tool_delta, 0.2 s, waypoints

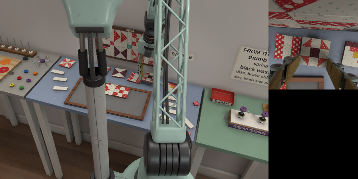R 111 911 1121, 0 100 0, 93 0 -37, 75. Base. Camera 972, 2 67 74, 100 -3 0

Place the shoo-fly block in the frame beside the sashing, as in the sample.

R473453489500500498495 B500500500
